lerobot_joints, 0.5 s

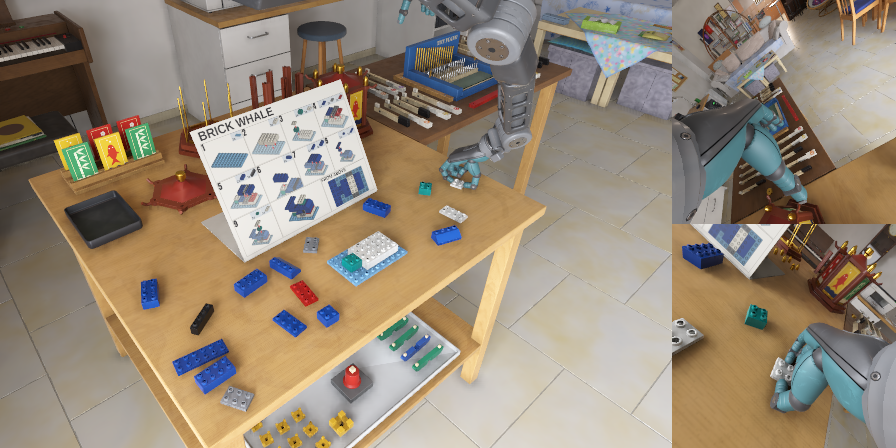R joints 51 41 -110 53 -35 48 52, 401 -306 -5, 0 0 -100, -25 97 0, 16, tips 17 24 106, 18 66 107, 6 44 72, -10 40 65. L joints 69 17 -84 112 34 -97 88, 457 -51 377, 0 0 -100, -100 0 0, 96, tips 15 12 123, 21 -106 124, 4 -106 125, -13 -107 122. Torso joints 538. Base. Camera -579 -931 747, 51 59 -62, 76 -65 0
{"right_j1.pos": 50.5, "right_j2.pos": 40.7, "right_j3.pos": -110.0, "right_j4.pos": 53.3, "right_j5.pos": -35.2, "right_j6.pos": 48.0, "right_j7.pos": 51.7, "right_grip.pos": 17, "right_thumb_x.pos": 16.9, "right_thumb_y.pos": 23.6, "right_thumb_z.pos": 106.1, "right_index_x.pos": 17.6, "right_index_y.pos": 66.4, "right_index_z.pos": 107.0, "right_middle_x.pos": 6.1, "right_middle_y.pos": 43.7, "right_middle_z.pos": 72.3, "right_ring_x.pos": -9.9, "right_ring_y.pos": 40.2, "right_ring_z.pos": 64.6, "left_j1.pos": 68.8, "left_j2.pos": 17.2, "left_j3.pos": -83.9, "left_j4.pos": 112.0, "left_j5.pos": 33.7, "left_j6.pos": -97.1, "left_j7.pos": 87.8, "left_grip.pos": 100, "left_thumb_x.pos": 15.1, "left_thumb_y.pos": 12.0, "left_thumb_z.pos": 123.1, "left_index_x.pos": 21.1, "left_index_y.pos": -105.7, "left_index_z.pos": 124.2, "left_middle_x.pos": 4.0, "left_middle_y.pos": -106.3, "left_middle_z.pos": 125.3, "left_ring_x.pos": -12.5, "left_ring_y.pos": -106.8, "left_ring_z.pos": 121.6, "t1.pos": 538.4, "forward.pos": 0.0, "left.pos": 0.0, "turn_left.pos": 0.0}

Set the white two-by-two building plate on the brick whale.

{"right_j1.pos": 52.4, "right_j2.pos": 43.0, "right_j3.pos": -110.9, "right_j4.pos": 57.4, "right_j5.pos": -36.3, "right_j6.pos": 47.2, "right_j7.pos": 53.6, "right_grip.pos": 1, "right_thumb_x.pos": 16.9, "right_thumb_y.pos": 27.3, "right_thumb_z.pos": 105.2, "right_index_x.pos": 17.6, "right_index_y.pos": 62.9, "right_index_z.pos": 106.2, "right_middle_x.pos": 6.1, "right_middle_y.pos": 43.7, "right_middle_z.pos": 67.1, "right_ring_x.pos": -9.9, "right_ring_y.pos": 40.2, "right_ring_z.pos": 59.4, "left_j1.pos": 68.8, "left_j2.pos": 17.2, "left_j3.pos": -83.9, "left_j4.pos": 111.9, "left_j5.pos": 33.7, "left_j6.pos": -97.1, "left_j7.pos": 87.8, "left_grip.pos": 100, "left_thumb_x.pos": 15.1, "left_thumb_y.pos": 12.0, "left_thumb_z.pos": 123.1, "left_index_x.pos": 21.1, "left_index_y.pos": -105.7, "left_index_z.pos": 124.2, "left_middle_x.pos": 4.0, "left_middle_y.pos": -106.3, "left_middle_z.pos": 125.3, "left_ring_x.pos": -12.5, "left_ring_y.pos": -106.8, "left_ring_z.pos": 121.6, "t1.pos": 538.4, "forward.pos": -0.2, "left.pos": 0.0, "turn_left.pos": 0.0}
